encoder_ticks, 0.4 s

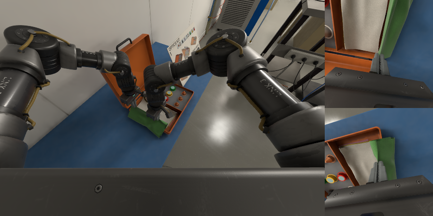R joints 90 -8 -116 91 -64 0 130, 439 28 95, 0 0 -100, -85 53 0, 2. L joints 92 18 -119 92 -62 1 -138, 526 169 94, -1 1 -100, -85 53 1, 2. Torso joints 811. Base. Head 0 57. Camera 120 0 693, 54 0 -84, 0 -100 0
3070,1962,732,3082,1315,2045,3527,2,3091,2255,691,3096,1346,2057,478,2,811,0,0,2048,2047,2700

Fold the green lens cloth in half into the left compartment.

3054,1986,714,3023,1338,2067,3450,2,3069,2201,682,2985,1352,2095,433,4,811,0,0,2048,2046,2700
